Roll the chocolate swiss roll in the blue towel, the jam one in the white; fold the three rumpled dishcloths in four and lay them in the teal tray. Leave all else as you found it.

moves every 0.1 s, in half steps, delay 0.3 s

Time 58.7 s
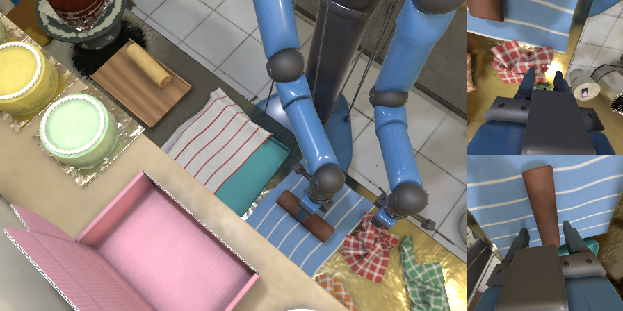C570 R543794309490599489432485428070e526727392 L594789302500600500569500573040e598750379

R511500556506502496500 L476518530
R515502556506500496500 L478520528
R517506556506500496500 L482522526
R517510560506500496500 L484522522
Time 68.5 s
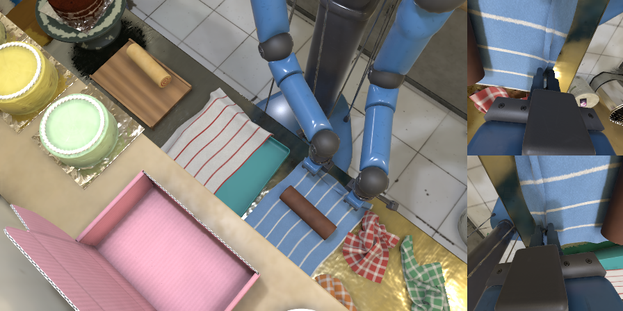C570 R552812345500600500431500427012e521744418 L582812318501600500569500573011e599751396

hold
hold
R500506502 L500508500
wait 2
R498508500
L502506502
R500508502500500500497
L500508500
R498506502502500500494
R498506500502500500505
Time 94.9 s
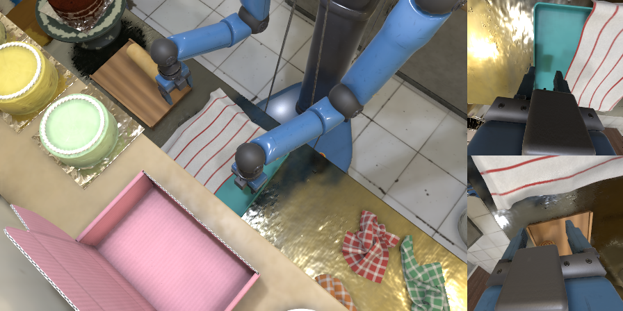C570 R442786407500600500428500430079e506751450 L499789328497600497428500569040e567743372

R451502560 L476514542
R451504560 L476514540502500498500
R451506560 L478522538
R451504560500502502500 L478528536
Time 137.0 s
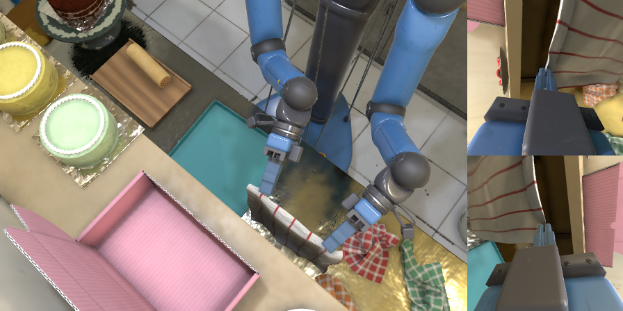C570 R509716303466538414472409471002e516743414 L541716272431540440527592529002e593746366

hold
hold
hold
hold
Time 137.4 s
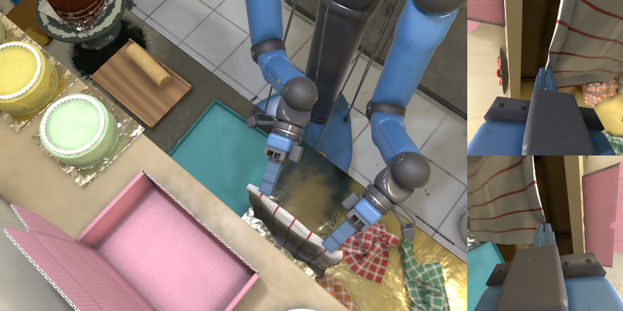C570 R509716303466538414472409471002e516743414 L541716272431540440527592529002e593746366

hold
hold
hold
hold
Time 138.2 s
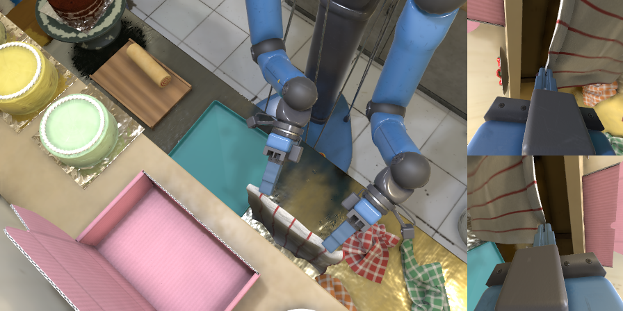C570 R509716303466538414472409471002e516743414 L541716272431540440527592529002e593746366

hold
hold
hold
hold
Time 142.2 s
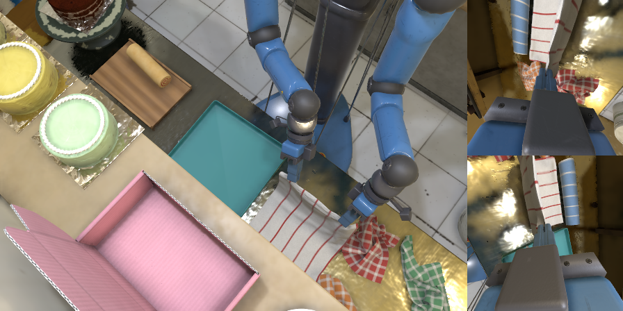C570 R531769326493580441441449438002e513749432 L563769295461586466559552562002e598751387

R526538530516500486500 L526538530514500484500
R526538528516498486500 L526538530514500484500
R526538528514500486500 L526538528516500486500
R526538528514500486500 L526538528514500488500
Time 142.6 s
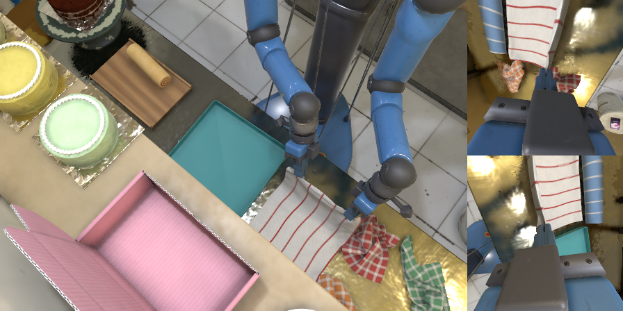C570 R538778332502587450436463433002e513749434 L569778301470593477564537567002e598751389

R526538528512500488500 L526538528512500488500
R524536526510500490500 L526538526510500490500
R524538528510500490500 L524536526510500490500
R524538528510500490500 L524536528510500490500
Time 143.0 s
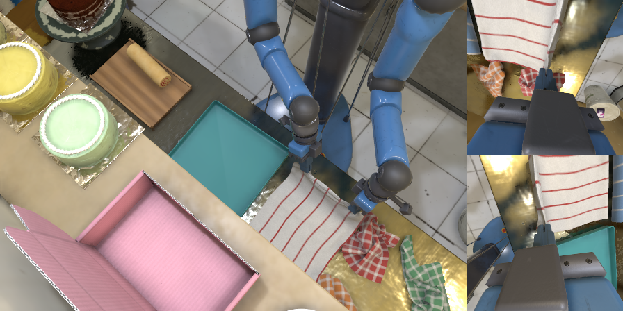C570 R543787338511591460433478429002e512750436 L575787307480597487567523571002e598751391

R524538528510500492500 L524538528510500490500
R524536526510500492500 L526538526510500490500
R524536526508500492500 L524538526508500492500
R524536526506498494500 L524536526506500494500
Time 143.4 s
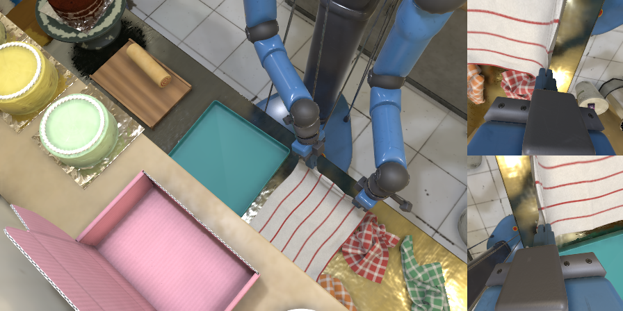C570 R549795344518593467431488428002e512750438 L581795313488599495568512572002e599751394

R522534524504500496500 L522532524
R520530522 L520528520502500498500
R516522516502500498500 L516522518
R510514512 L512514512
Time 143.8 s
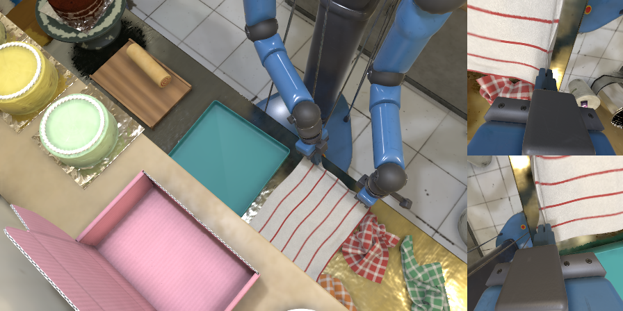C570 R554803349523593473431496427002e512750440 L586803319494600501569503572002e599751398

R506506506 L506508506
hold
hold
hold
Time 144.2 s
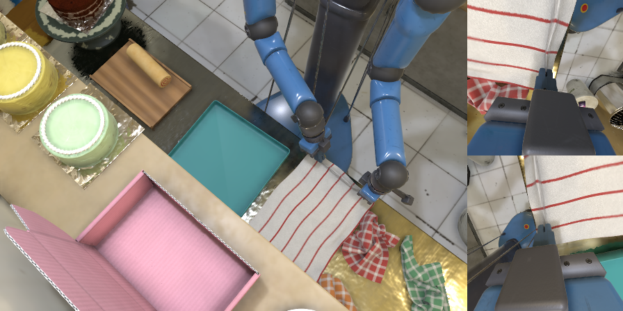C570 R558809353524594475431498428002e512750441 L590808323495600502569502572002e599751401

hold
hold
hold
hold
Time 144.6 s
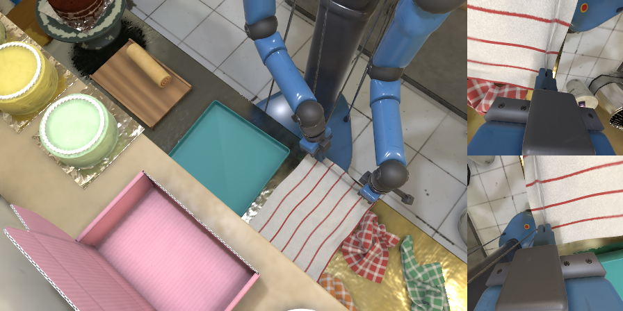C570 R558809354525594475431499428002e512750442 L590809323495600502569502572002e599751401

hold
R500500500502500500500 L498504498498500494500
R498502498504500500500 L498506498494500490500
R496504496506500504500 L496508496
R494506492506500506500 L494508492
R490506488508500508500 L488506488
R486504486510500510500 L486504486
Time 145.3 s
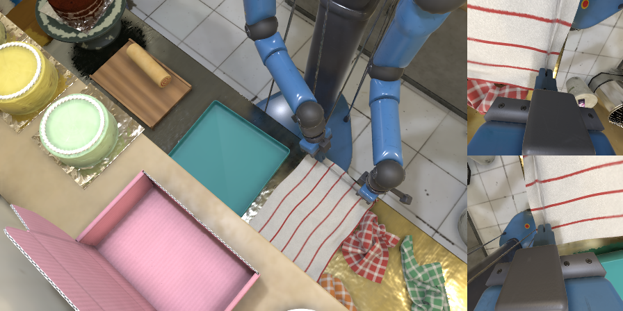C570 R558809353525594476431500428002e512750441 L590810323499600500569501572002e600751402

R486502484508500508500 L486502484
R486502486506500508500 L488500486
R488500492504500506500 L490498490
R494500494502500504528 L494498496500498500528
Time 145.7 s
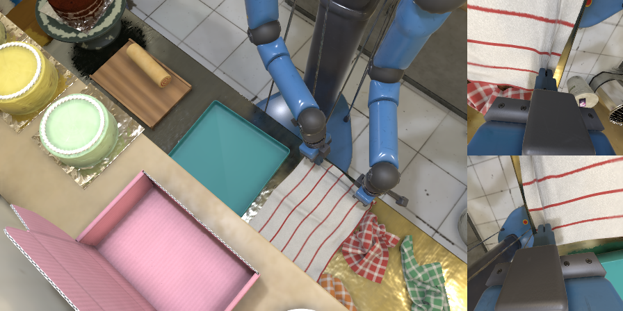C570 R556810351519596482431500428002e514749435 L588811321499600499569501572002e600751400

R498500498502500502500 L498498498
R500496500 L500498500
R504492504 L504494504
R506486506 L506486506
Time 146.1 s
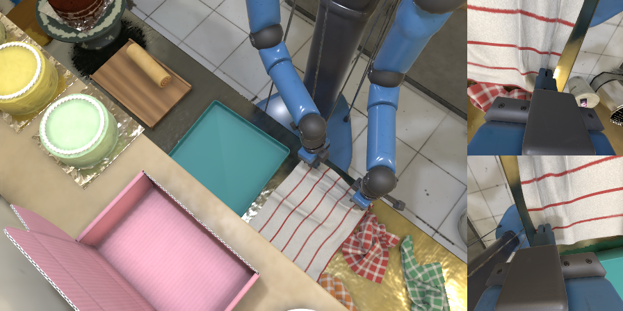C570 R553811349515598485431499428002e515749432 L585811318499600500569501573002e599751397

R506474508 L506474508
R504466506 L506466508
R502478502 L504476504
L502492502
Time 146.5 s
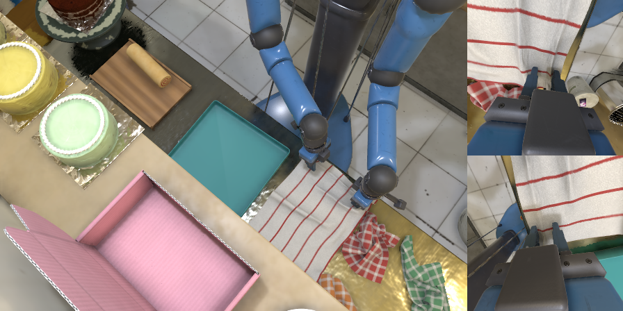C570 R554809349515598486431500428030e515749432 L586810319499600499568501573030e599751398

hold
hold
R482484506500500502540 L500498498500500498510
R464466512500500506540 L500494496
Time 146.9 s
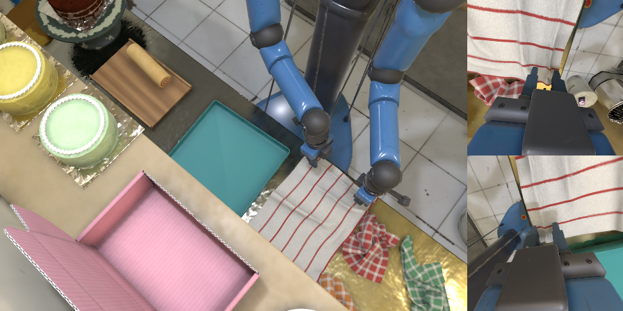C570 R555804350515598485431500428030e515749432 L587805320499600499568501573030e600751399

R446454518502500508540 L502490496
R434448523502502510540 L502488494
R428460529502502510540 L502488492
R428476533502500508536 L502490492
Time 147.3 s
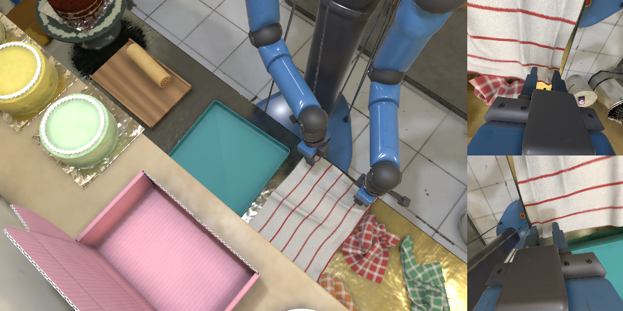C570 R551801351513598486431498428030e514749434 L587804319500600499569500573039e600751398

R426488537502500506500 L504490492
R424494537504502504500 L504488492
R424496539504502504500 L502488492
R422496541 L502490492
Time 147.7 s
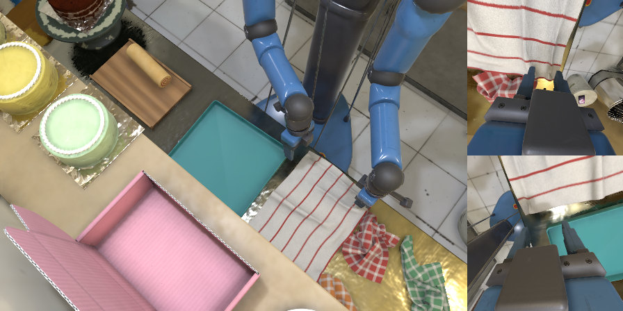C570 R536792357506599487431495428070e511750440 L588802318500600499568500573040e599751397

R420496543502500504500 L504490494
R420498545504502504500 L504490494
R420498547504502504500 L504490492
R420498547504502504500 L504490490
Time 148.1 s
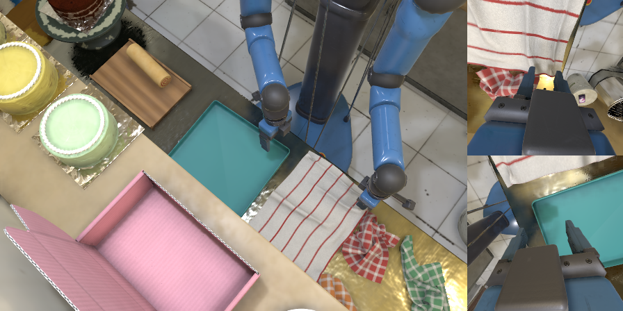C570 R519791366504599489430495429080e508751450 L588800316500600499568500573040e599751395

R420498547504502506500 L504490492
R420498549 L504492492
R420498551504500504500 L504492492
R418498551504500504500 L506492492
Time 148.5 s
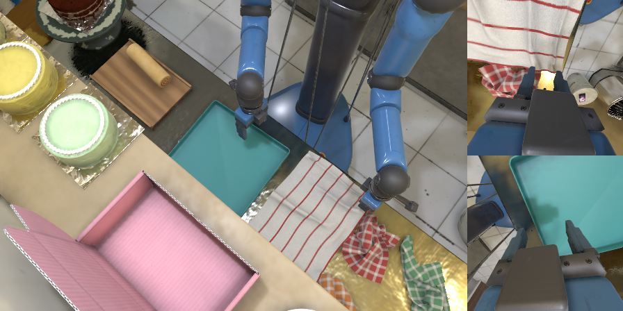C570 R501790376502600491430495429080e508751458 L589798314500600499569501573040e599751393

R418500551504502504500 L506492492
R420500551504502506500 L504492492
R422500553 L504492492
R424500553502500504500 L506492492
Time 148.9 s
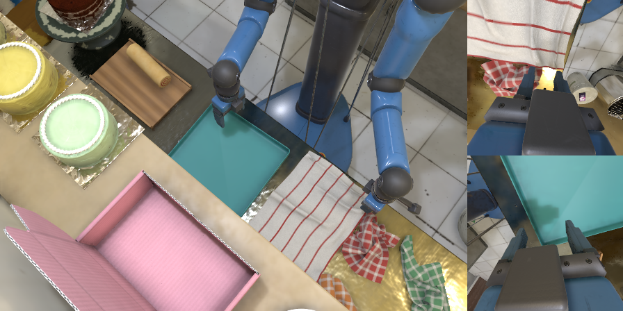C570 R483790387500600494429495429080e512750463 L590796312500600499568500573040e598751391

R424500553504502504500 L506492492
R425500555504502502500 L504492490
R423500557 L504492490
R421500557502500500500 L506494490
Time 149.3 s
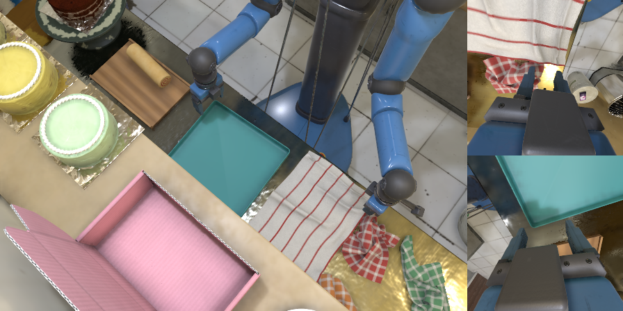C570 R467790399497600495429495430080e517750462 L591794311500600499569500573040e598751389

R421502557 L506494492
R421502559504502500500 L506492492
R421502561 L506492490
R423504559502500500500 L506494490
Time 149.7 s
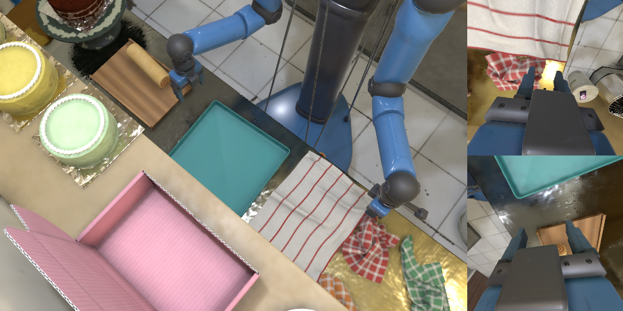C570 R450790411497600497428496430080e516750456 L592793308500600499568500573040e598751387

R427504557502500498500 L506494490
R429504557 L506494492
R433506555504502500500 L506494492
R438508551 L508494490
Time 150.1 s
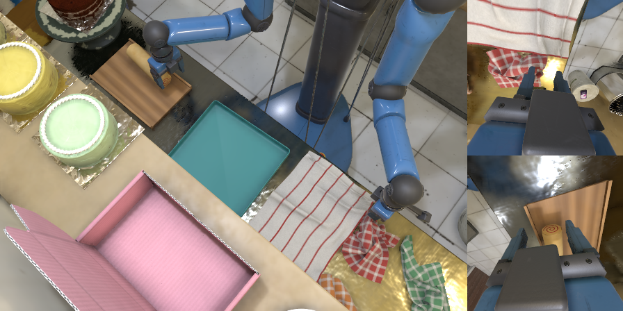C570 R433791424498600498428497431080e508751451 L594791306500600499569500573040e598751384

R448512544502500500500 L508494490
R460520536 L506496492
R472528526 L504496494
R484530518 L504496496
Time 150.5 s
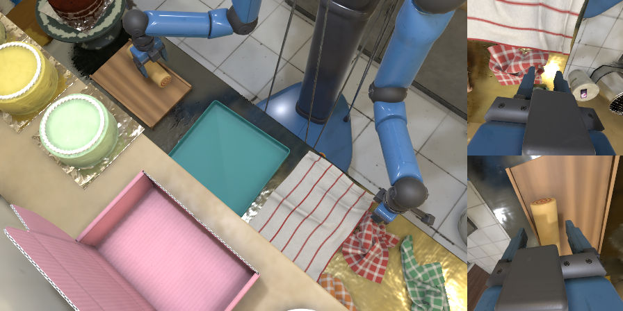C570 R419792436500600499427499431080e496750449 L595790304500600499568500573040e598750382

R492518510
hold
L500500500
hold
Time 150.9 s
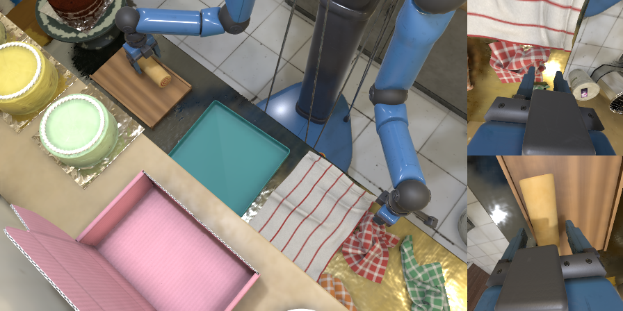C570 R412798442500600500428500431080e491750449 L596789303500600499569500573040e598750380

L496500500500500500530
L482500498
L464500496
L444502493
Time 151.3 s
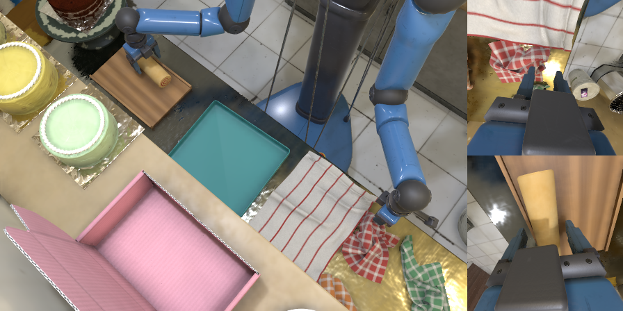C570 R412799443500600500428500431080e491750449 L596789303500600499568500573040e598750380

L430504491
L426506489
L426508491
R500500500 L426510491500500502500
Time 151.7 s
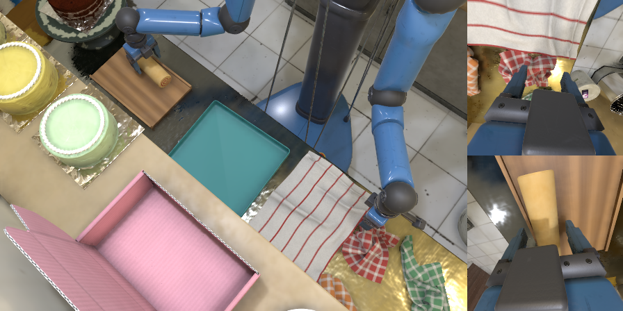C570 R412799443500600500428500431080e491750449 L587790301500600499569500573070e597750379

L426510491
L426510489
L424512489
L420514487
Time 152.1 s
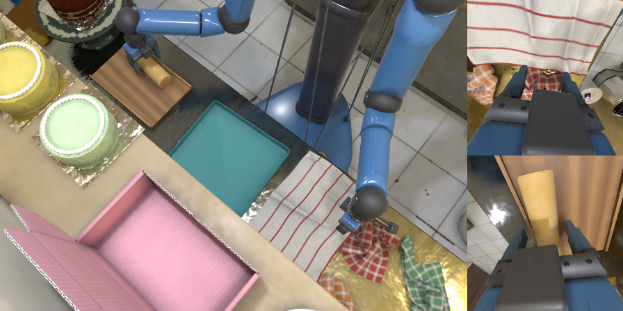C570 R412799443500600500428500431080e491750449 L570792299500600500568500573070e593749375

L418516487
L420518489
L424522489
L434526489
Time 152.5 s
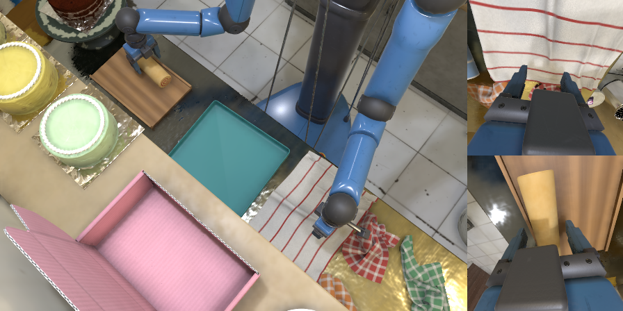C570 R412799443500600500428500431080e491750449 L553795296500600500568500573070e588747369

L444530489
L460536490
L474540492
L484540494
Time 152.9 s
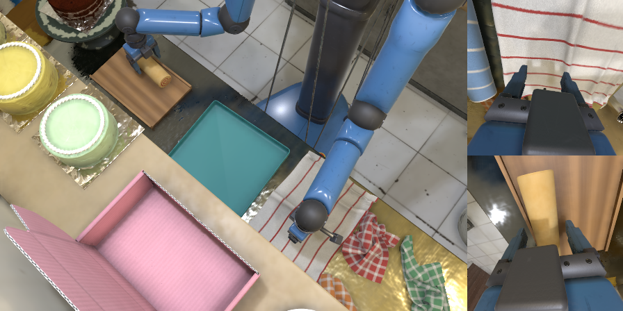C570 R412799443500600500428500431080e491750449 L537800294500600500568500573070e580744363

L490532496
L496518498
hold
hold
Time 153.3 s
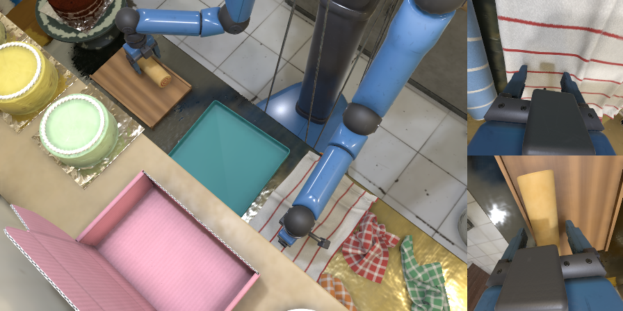C570 R412799443500600500428500431080e491750449 L531809292500600500569500573070e576741359

hold
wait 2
L500502500
L500504500
L500504500
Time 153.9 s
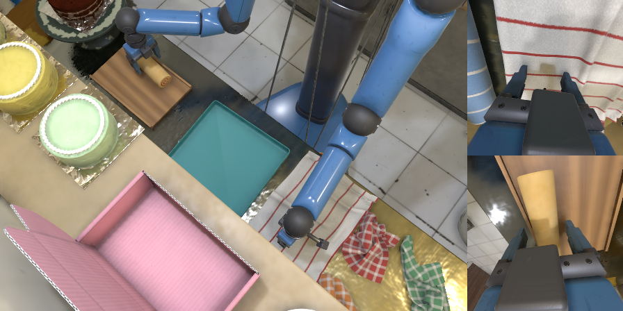C570 R412799443500600500428500431080e491750449 L531810292500600500569501573070e575741358

L500504502
L500504500
L498504498
L496504494
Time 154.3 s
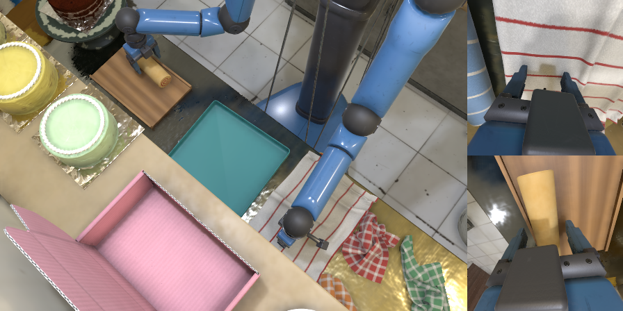C570 R412799443500600500428500431080e491750449 L531811292500600499569501573070e575740358

L492504490
L488504488
L486504486
L488504486
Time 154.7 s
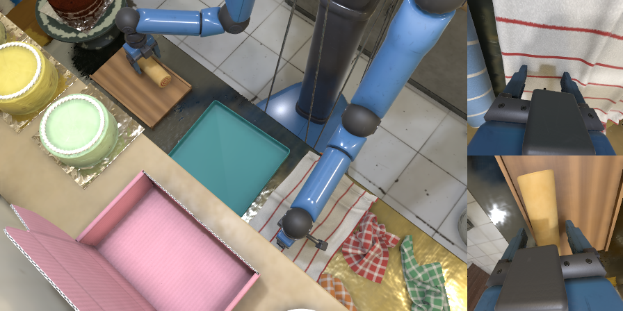C570 R412799443500600500428500431080e491749449 L530812291500600500568500573070e574740357

L490504488
L490504490
L492504490
L494506494
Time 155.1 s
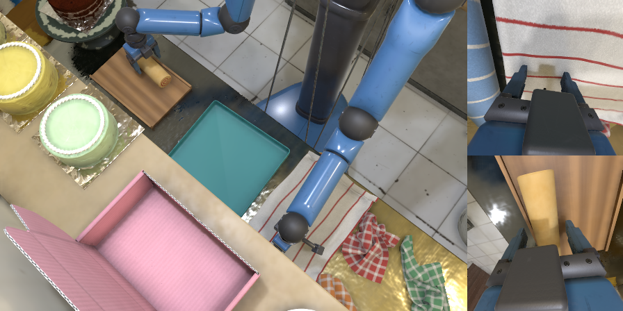C570 R412799443500600500428500431080e491749449 L528812289500600500568500573070e572737354

L498506496
hold
hold
L504484498
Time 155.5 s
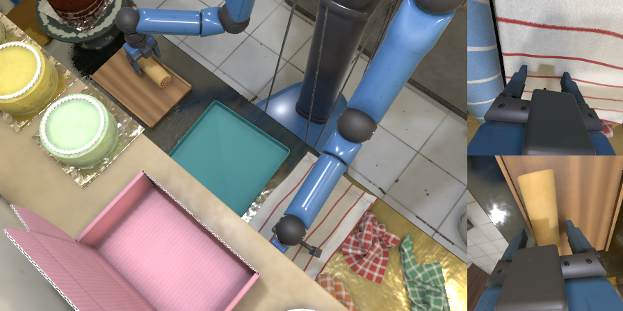C570 R412799443500600500428500431080e491749449 L526812287500600500568500573070e570735351

L508462498
L518448498
L534448502500500500470
L552452506
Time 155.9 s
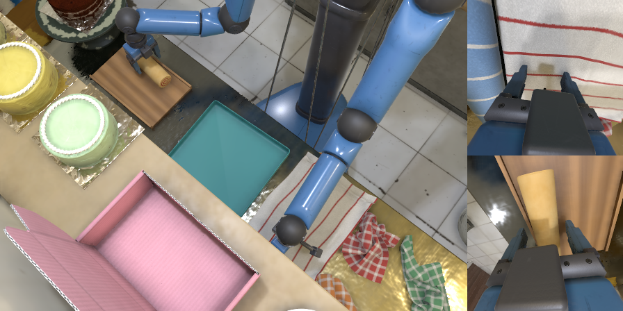C570 R412799443500600500428500431080e491750450 L526809287500600500569500573070e570736352

L570462507
L584470511
L592474513
L590480515
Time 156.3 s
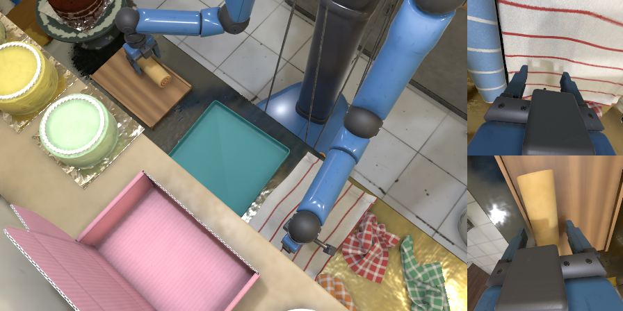C570 R412799443500600500428500431080e491750449 L535799287500600499568501573061e575739356

L588484517
L584488519
L580490519
L580492521
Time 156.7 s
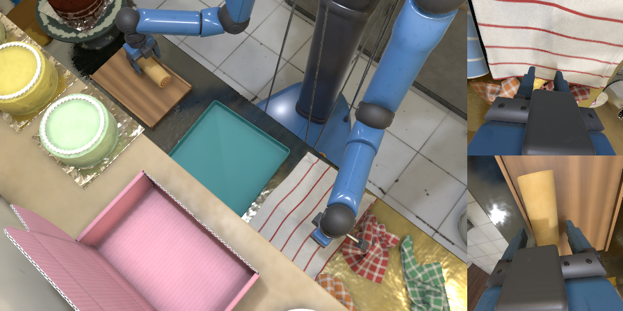C570 R412799443500600500428500431080e491750449 L555793290499600499569501573040e585745363

L580492521
L580492523
L578494523
L574496525
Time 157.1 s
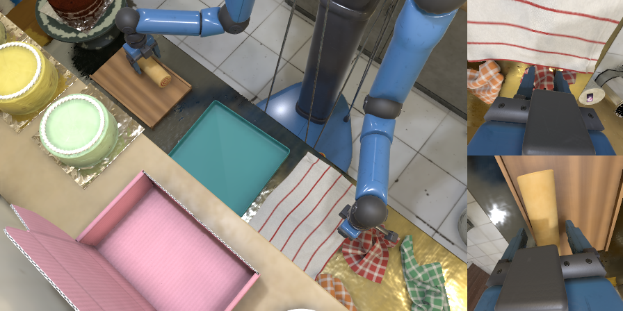C570 R412799443500600500428500431080e491750449 L573791295499600499569501573040e592748370

L566496523
L550498518
L534500512
L518500506
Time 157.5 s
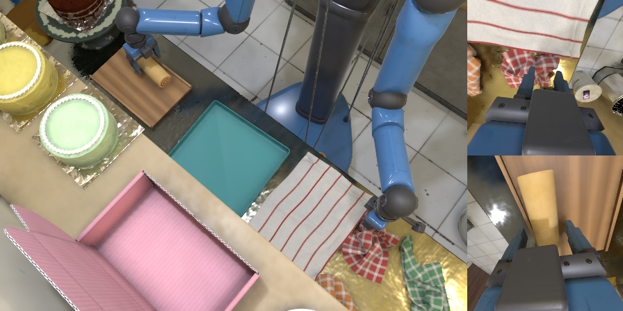C570 R412799443500600500428500431080e491750449 L590790300499600500568501573040e597749377

L506500502
hold
hold
R498508500500500500489
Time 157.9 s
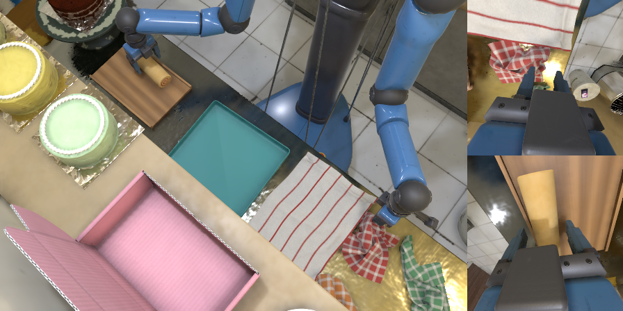C570 R412799443500600500428500431080e491750450 L596790302499600500569501573040e598750380

R494518502
R494524502
R498524500
R500524500
R502522500
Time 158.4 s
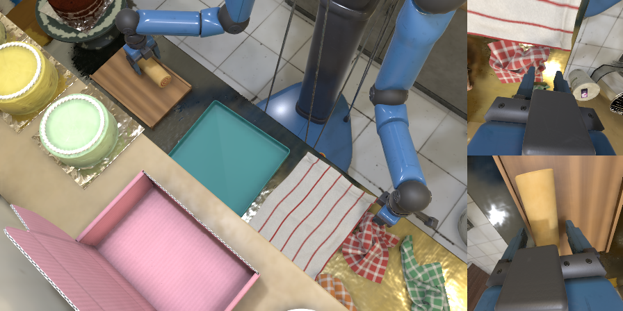C570 R411801443500600500428500431080e491749449 L596790302500600500569500573040e598750380

R502518500
R500514500
R500510500
R500508500
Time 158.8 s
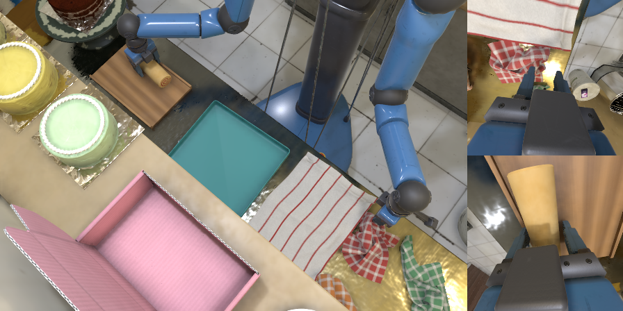C570 R411806443500600500428500431069e491749450 L596790302500600500569500573040e598750380

R500510500
hold
hold
R498500500
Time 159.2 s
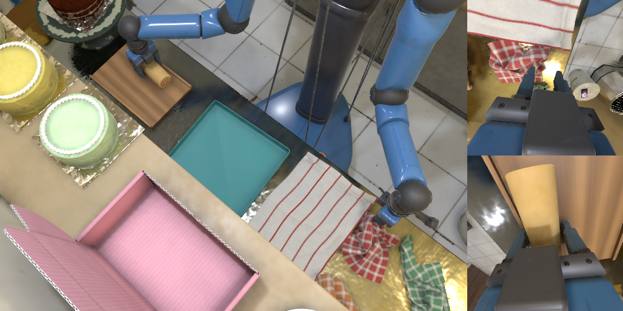C570 R411807443500600500428500431069e491749449 L596790302500600500569501573040e598750380

R498492500
R494490496
R492496490
R494504492
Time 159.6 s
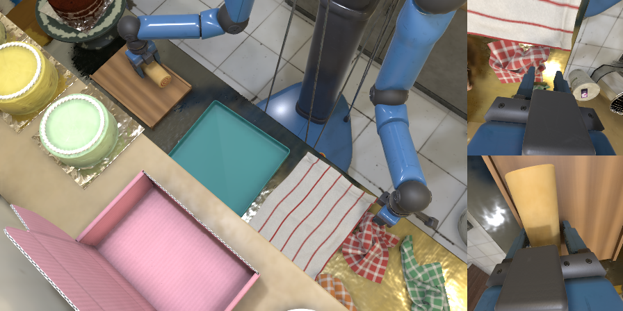C570 R411807443500600500428500431069e490749449 L596790302500600500569500573040e598750380

R496510496
R498512498
R500512498
R500508500
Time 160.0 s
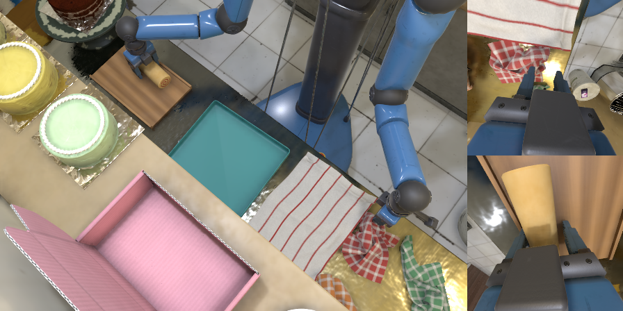C570 R410807442500600500427500431069e489749449 L596790302500600500569500573040e598750380

hold
hold
hold
R500500500500500500497
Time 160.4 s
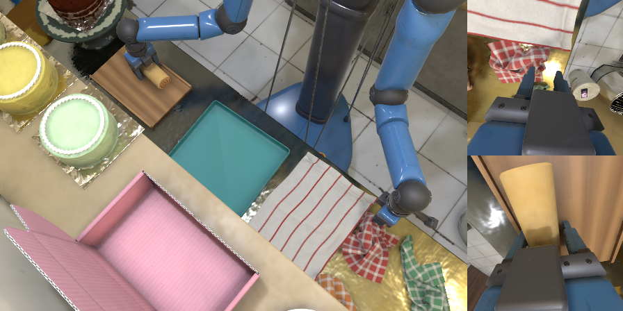C570 R410809442500600500428500431069e489749449 L596790302500600500569500573040e598750380

R500500500500500500496
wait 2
R500500500500500500497
hold
R500500500500500500497
